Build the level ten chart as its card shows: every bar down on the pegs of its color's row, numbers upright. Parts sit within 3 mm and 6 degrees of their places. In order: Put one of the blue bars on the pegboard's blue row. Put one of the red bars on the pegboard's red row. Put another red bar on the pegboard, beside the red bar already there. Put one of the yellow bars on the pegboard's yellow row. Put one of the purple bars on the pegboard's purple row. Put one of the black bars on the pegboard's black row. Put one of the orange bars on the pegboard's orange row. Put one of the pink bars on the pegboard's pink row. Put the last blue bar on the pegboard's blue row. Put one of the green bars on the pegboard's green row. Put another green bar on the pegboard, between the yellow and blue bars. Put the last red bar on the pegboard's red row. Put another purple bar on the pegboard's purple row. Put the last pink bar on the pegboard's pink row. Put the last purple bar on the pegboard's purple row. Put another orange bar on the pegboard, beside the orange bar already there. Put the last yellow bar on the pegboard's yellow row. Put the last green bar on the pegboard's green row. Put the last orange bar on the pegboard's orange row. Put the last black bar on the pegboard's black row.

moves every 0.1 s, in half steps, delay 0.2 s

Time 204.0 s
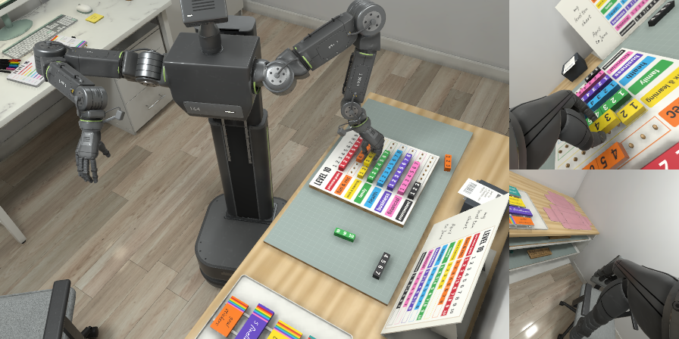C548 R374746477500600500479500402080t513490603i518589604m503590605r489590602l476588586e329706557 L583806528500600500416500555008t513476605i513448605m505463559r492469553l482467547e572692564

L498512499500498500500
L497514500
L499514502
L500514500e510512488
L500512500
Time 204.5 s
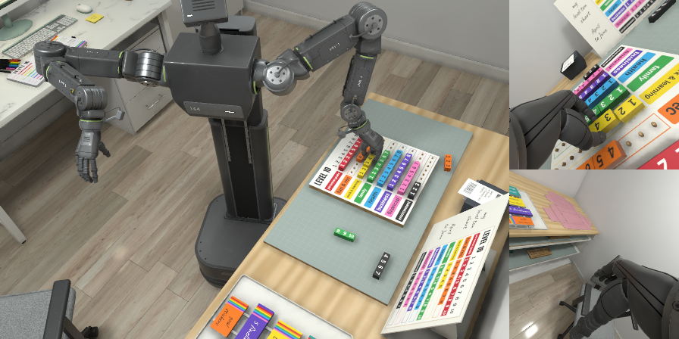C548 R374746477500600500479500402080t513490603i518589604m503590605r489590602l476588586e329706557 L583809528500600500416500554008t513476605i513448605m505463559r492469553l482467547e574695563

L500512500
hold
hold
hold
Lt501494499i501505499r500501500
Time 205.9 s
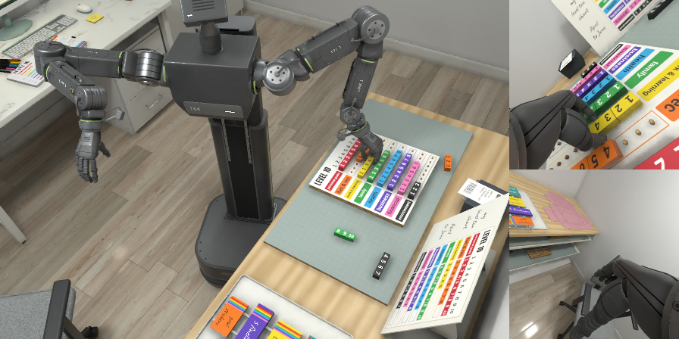C548 R374746477500600500479500402080t513490603i518589604m503590605r489590602l476588586e329706557 L583811528500600500416500554011t513478605i513445605m505463559r492469553l483467547e575697561

hold
L500498500t500505500
L499496502i499496500
L500492503
L500488503t501505500i500496500
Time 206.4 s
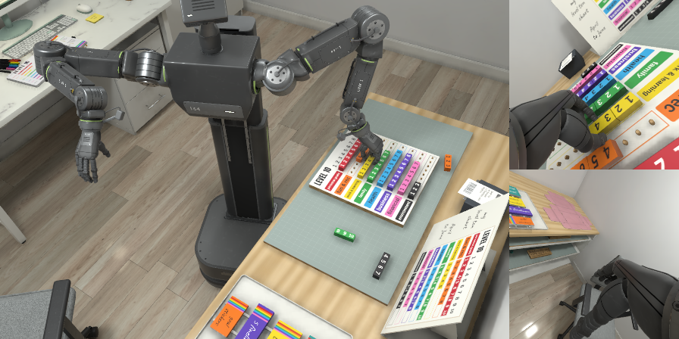C548 R374746477500600500479500402080t513490603i518589604m503590605r489590602l476588586e329706557 L583811528500600500416500554012t513479604i513444605m505463559r492469553l483467547e575696562

L500476500
L498468499500502500500t500499500i500499500
L496464492500506500500t500497500i500501500m500500501r500499501l500500501
L490468478500514500500t500496500i500502500m500500502
L477480444500534500500l500500501
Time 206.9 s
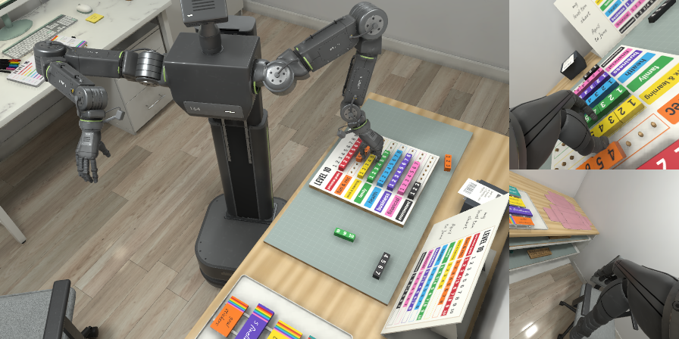C548 R374746477500600500479500402080t513490603i518589604m503590605r489590602l476588586e329705557 L583806528500600500416500554018t513483604i513441605m505463559r492469553l482467547e573691563

L462490405500556500500m500500502r500499501l500500501
L448498375500574500500t499499500l500500501
L442500360498582499500l500500501
L440500356497586500500m500500501r500499501e526518422
L439500355499588502500e523522420
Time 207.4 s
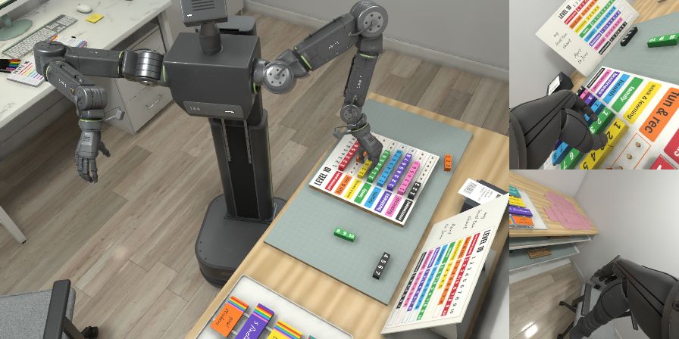C548 R374746477500600500479500402080t513490603i518589604m503590605r489590602l476588586e329706557 L574803508500600501445499583014t513479604i513442605m505463562r492468555l482467549e575691554

L439500355499588502500l500501501e519524415
L437500354499588502500r500499500
L437500354497586500500
L441502359497584500500
L447502377497572500500
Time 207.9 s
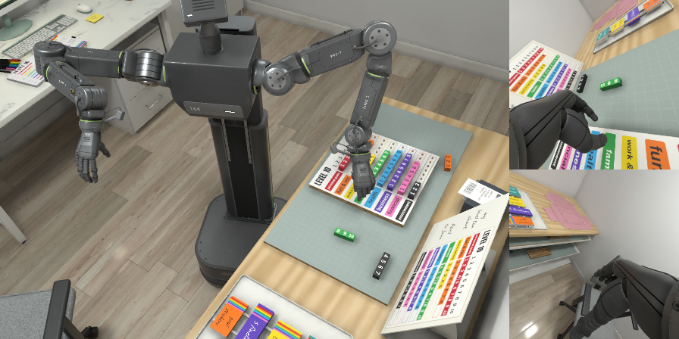C548 R374746476500600500479500402080t513490603i518589604m503590605r489590602l476588586e329705557 L561803476500600501508499600014t512479604i513442605m505464562r492466555l482468550e579696534

L457502402499558502500
L472500437499538502500
L484500466499520502500
L495498488497508500500
hold
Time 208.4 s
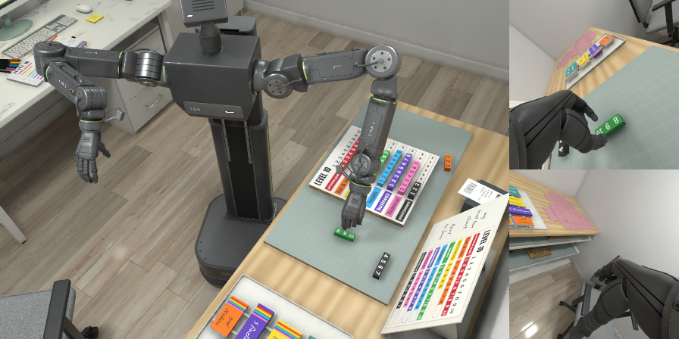C548 R374746476500600500479500402080t513490603i518589604m503590605r489590602l476588586e329706557 L553804457500600501546499589014t512479604i513442605m505464562r492466555l482468550e579702519

hold
L499500502
hold
hold
hold
L500498503
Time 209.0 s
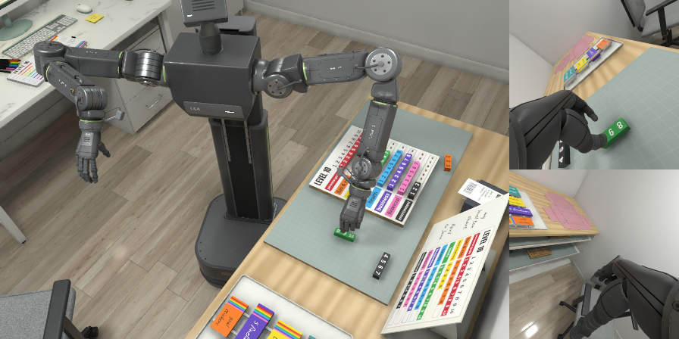C548 R374746476500600500479500402080t513490603i518589604m503590605r489590602l476588586e329705557 L553804456500600500547500588014t512479604i513442605m505464562r492466555l482468550e579702519

Lt500502500i499498500
L500512503t500503500i499497500
L499532504
L498546506i500499500
L499550504
L500542503
L500532503
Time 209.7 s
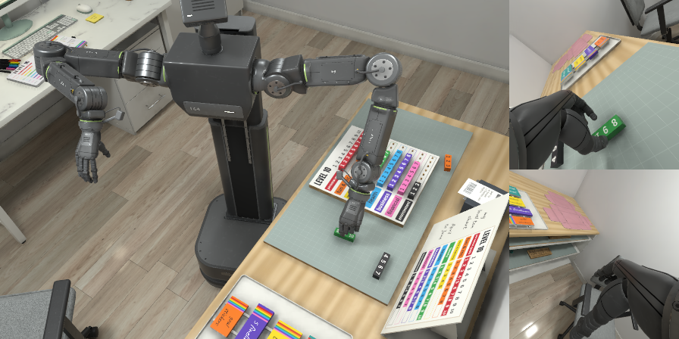C548 R374746476500600500479500402080t513490603i518589604m503590605r489590602l476588586e329706557 L552811456500600500547500588018t512482604i512439605m505463562r492466555l482468550e580708518

L499518502
L499508502
hold
hold
hold
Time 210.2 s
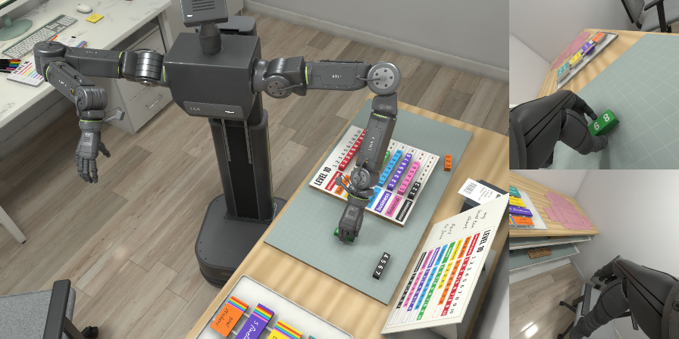C548 R374746476500600500479500402080t513490603i518589604m503590605r489590602l476588586e329706557 L552815456500600500547500588018t512482604i513439605m505463562r492466555l482468550e581712517

hold
hold
L499498504
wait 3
Lt500497500i500502500
L500500500t500495500i500504500
hold
L500502503t500496500i500504500
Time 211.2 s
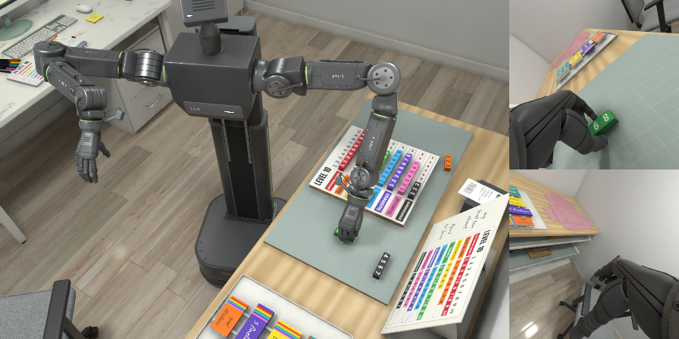C548 R374746476500600500479500402080t513490603i518589604m503590605r489590602l476588586e329705557 L552815456500600500547500588015t512480604i513441605m505463562r492466555l482468550e581712517

L500502503t500497500i500504500
Lt500497500i500504500
Lt500497500i500504500
Li500503499
Lt501493498i501507498m500500497r500500498l501500498
Lr500502500
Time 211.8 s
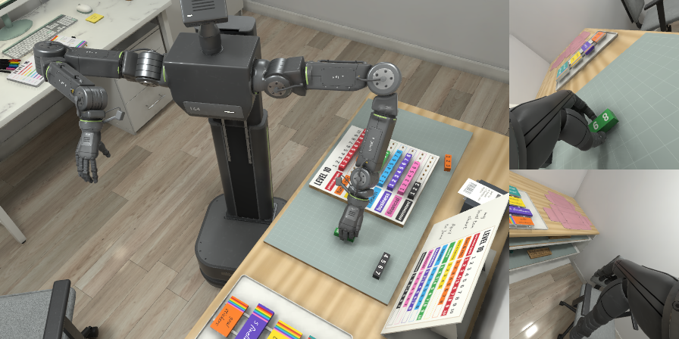C548 R374746476500600500479500402080t513490603i518589604m503590605r489590602l476588586e329705557 L552816456500600500547500588008t513476604i513445606m505463562r492466555l482468550e581713517

Lr500502500
Lr500502499
Lr500502499
hold
hold
hold
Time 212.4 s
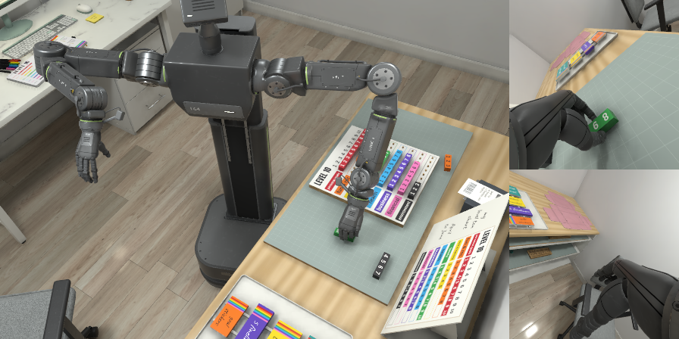C548 R374746476500600500479500402080t513490603i518589604m503590605r489590602l476588586e329705557 L552816456500600500547500588007t513475604i513446605m505463560r492470554l483468548e581713517

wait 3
L500474503
L500452503
L504436508500496500500
L510438522500492500500
L529450553500476500500
L550468586500460500500
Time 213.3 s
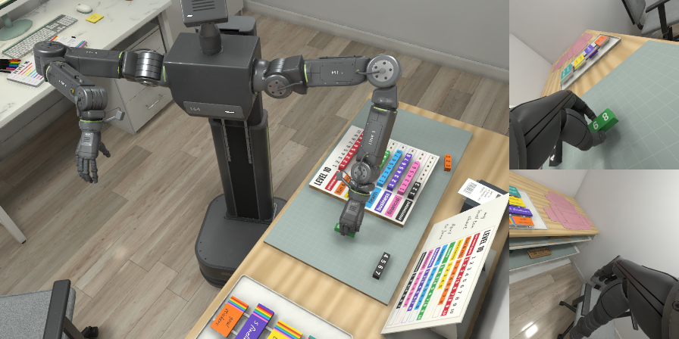C548 R374746476500600500479500402080t513490603i518589604m503590605r489590602l476588586e329705557 L553806458501600500545500589007t513475604i513446605m505463559r492470554l483468548e580704520

L565484615499446502500
L574494630499440502500e498480626
L577500635500438500500
L579502636502436501500
L579502636502436501500
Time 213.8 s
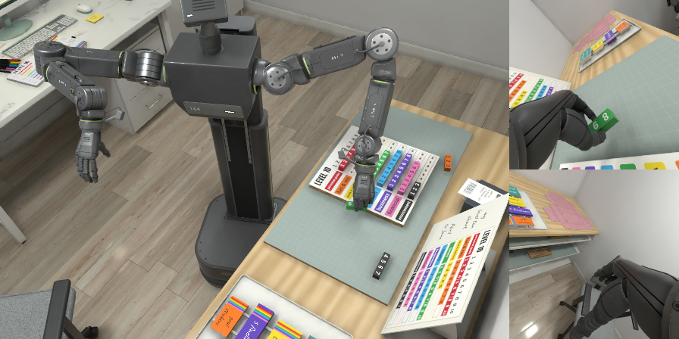C548 R374746477500600500479500402080t513490603i518589604m503590605r489590602l476588586e329705557 L568803483500600499505501600007t513475604i513446605m505463559r492470554l483468548e580698544

L577500638502436501500
L577500638503436500500
L579500636501436498500
L582500636501436498500
L582500636501436498500
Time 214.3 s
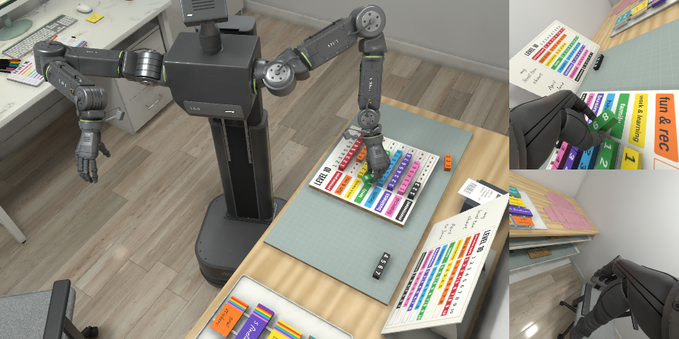C548 R374746477500600500479500402080t513490603i518589604m503590605r489590602l476588586e329705557 L583803509499600499462500593007t513475604i513446605m505463559r492470554l483468548e572697571

L579502636503436500500e460486548
L578506634503438500500e477480518
L570510616503446500500e493484499
L559510594501456498500e500490494
L540508562501472498500e502498494
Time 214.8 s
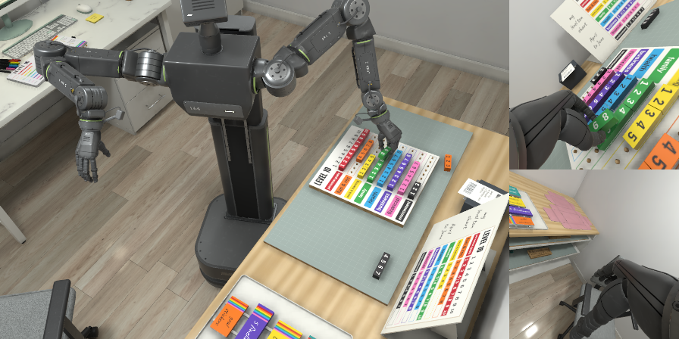C548 R374746477500600500479500402080t513490603i518589604m503590605r489590602l476588586e329705557 L600804538499600499425500566007t513475604i513446605m505463559r492470554l483468548e563695582

L523504535503484497500e503500497
Le504498495
hold
hold
hold
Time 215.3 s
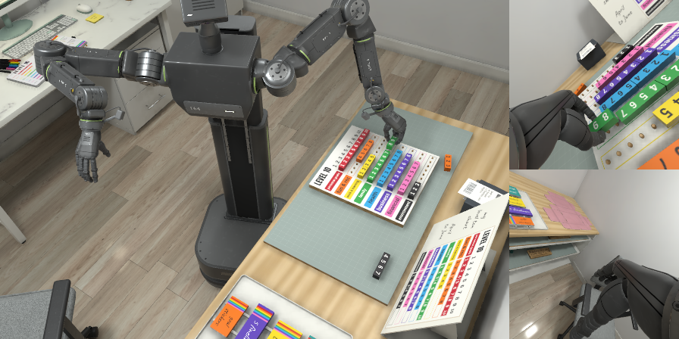C548 R374746477500600500479500402080t513490603i518589604m503590605r489590602l476588586e329705557 L605806546500600500416500555007t513475604i513446605m505463559r492470554l483468548e564695582

hold
hold
hold
L501500498
hold
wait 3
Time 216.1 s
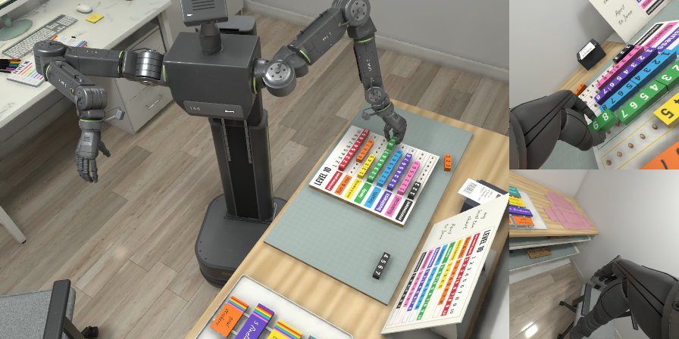C548 R374746477500600500479500402080t513490603i518589604m503590605r489590602l476588586e329705557 L606806546500600500416500555007t513475604i513446605m505463559r492470554l483468548e564695581

L499502502
L497504503
L497508503499502502500
L497510503
L499512502
L500512500
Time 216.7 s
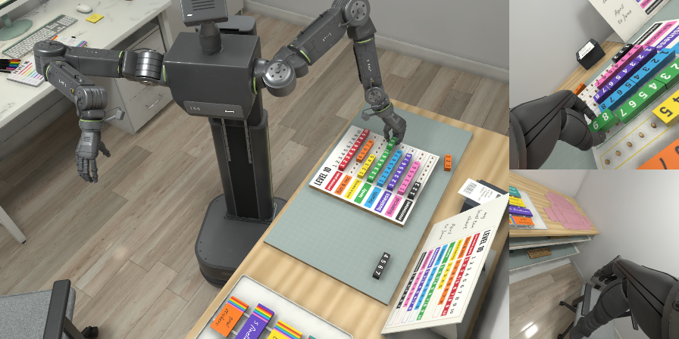C548 R374746477500600500479500402080t513490603i518589604m503590605r489590602l476588586e329705557 L605807546500600500417500556007t513475604i513446605m505463559r492470554l483468548e564697583

L498514499
L498514499
L500514500
L500512500
L500512500
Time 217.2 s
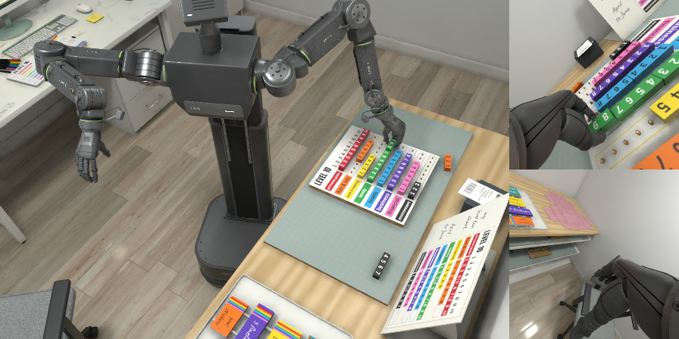C548 R374746477500600500479500402080t513490603i518589604m503590605r489590602l476588586e329705557 L605810546500600500417500556007t513475604i513446605m505463559r492470554l483468548e565699583

L500510500
hold
hold
Li501505499r500501500
L500500500t500498499i500502499
Lt500501500i500499500r500499500
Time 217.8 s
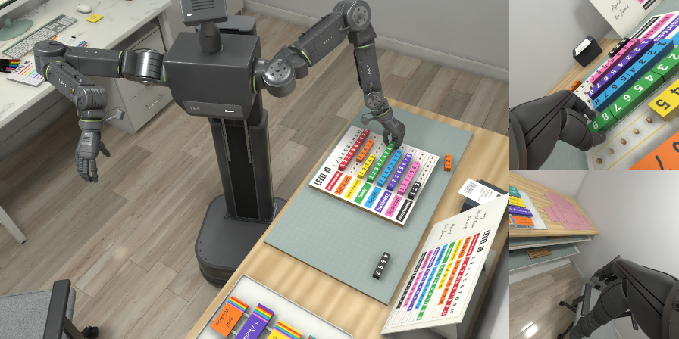C548 R374746477500600500479500402080t513490603i518589604m503590605r489590602l476588586e329705557 L605812546500600500417500556010t513477604i513444605m505463559r492469554l483468548e565701583

Lt500501500r500499500
Lt500502500i500498500
Lt500502500i500498500
Lt500502500i500498500
L500498500t500502500i500498500m500500501r500499500l500500501
Lt500502500i500498500m500500502
Lr499498501
L500496500t500502500m500500502r499498501l500500501
L500494500
L500490500
L500480500
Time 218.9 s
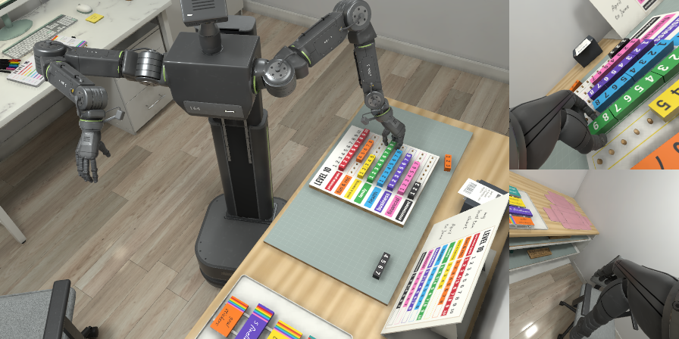C548 R374746477500600500479500402080t513490603i518589604m503590605r489590602l476588586e329705557 L605811546500600500417500556015t513480604i513441605m505464562r492467555l482468550e565700583

L500470500e494470492
L504462498500498500500r500499500e492464488
L512462495
L543470483500492500500
L579484467500484500500
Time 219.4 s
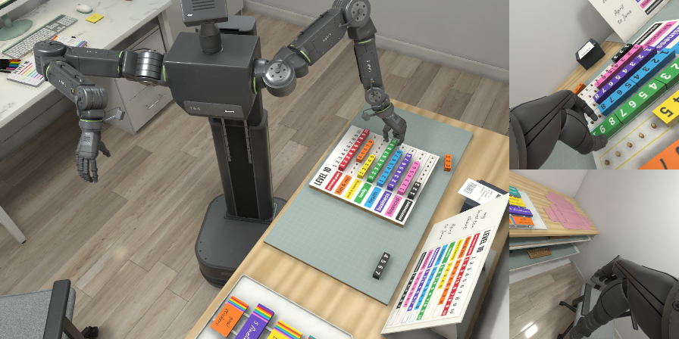C548 R374746477500600500479500402080t513490603i518589604m503590605r489590602l476588586e329706557 L607804545500600500416500555015t513480604i513441605m505464562r492466555l482468550e564695581

L614494452500478500500
L633500444501474498500e559524414
L642502439501472498500e559536408
L642502439500472497500e555540397
L628502443500476497500
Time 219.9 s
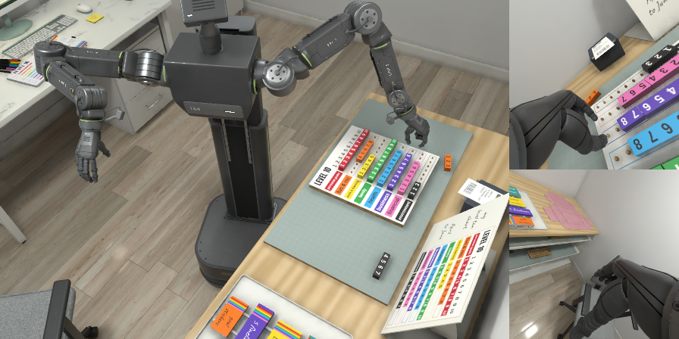C548 R374746476500600500479500402080t513490603i518589604m503590605r489590602l476588586e329706557 L629803536499600501409499541015t513481604i513441605m505464562r492466555l482468550e574697566

L607502454500478497500
L575502466500484497500
L544502482
L519500493
hold
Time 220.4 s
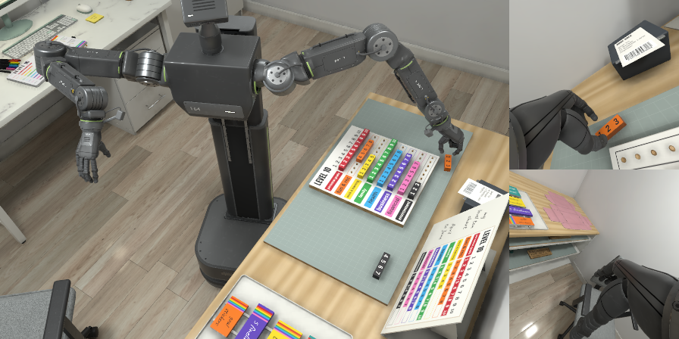C548 R374746476500600500479500402080t513490603i518589604m503590605r489590602l476588586e329706557 L651804527499600500404499528015t513481604i513441605m505464562r492466555l482468550e581705548

hold
hold
hold
L499518502i500499500
L499538504
L497550503
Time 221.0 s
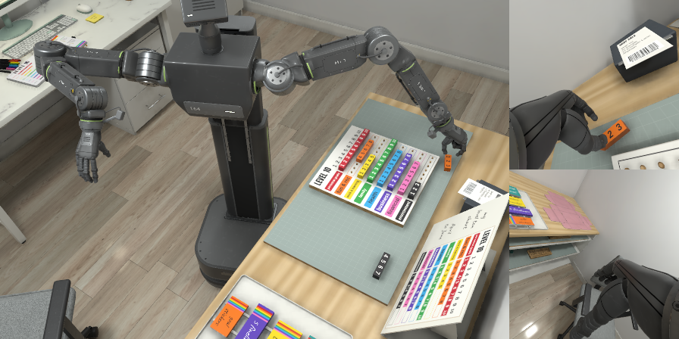C548 R374746476500600500479500402080t513490603i518589604m503590605r489590602l476588586e329705557 L651804526500600500404500528015t513481604i513441605m505464562r492466555l482468550e581706547

L500546503
L499536502
L499524502
L497514500
hold
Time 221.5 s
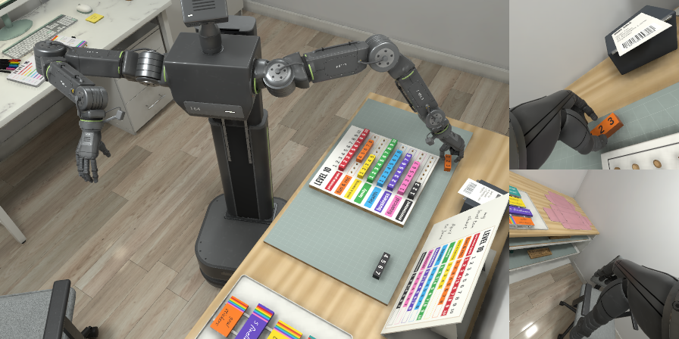C548 R374746476500600500479500402080t513490603i518589604m503590605r489590602l476588586e329705557 L651814527500600500404500528016t513481604i513440605m505464562r492466555l482468550e583714548

L499500502
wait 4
L499498502
L497498503
hold
hold
hold
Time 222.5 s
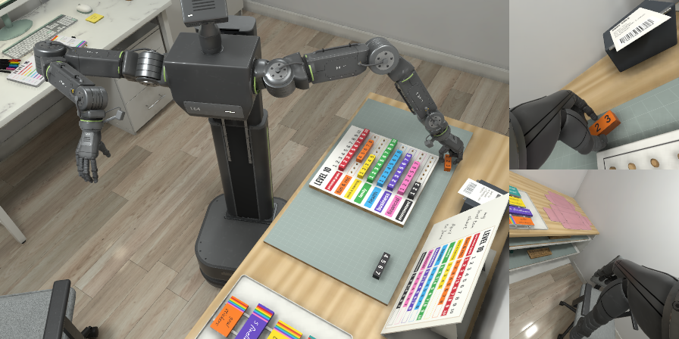C548 R374746476500600500479500402080t513490603i518589604m503590605r489590602l476588586e329705557 L651815527500600500404500528016t513481604i513440605m505464562r492466555l482468550e583715548

Lt500499500i500502500
L500500500t500496500i500504500
L500502500
Li500504500
Lt500497500i500504500
L499500502i500504500
Lt500497500
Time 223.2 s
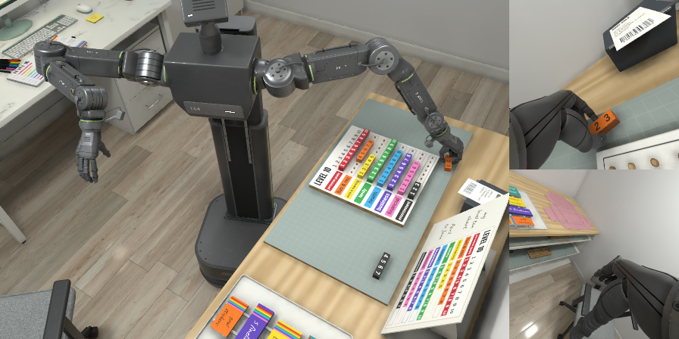C548 R374746476500600500479500402080t513490603i518589604m503590605r489590602l476588586e329705557 L651815527500600500404500528010t513477604i513445605m505464562r492466555l482468550e583715548

Lt500499500
Lt501495499i501507498m500500498r500500498l500499499
Lt501494498i501508497m500500497l500500498
Lt501492498i501509497r500500497
Lt500492498i501507498m500500497l501500498
Lr500500498l501499498
Lm500500497r500500498
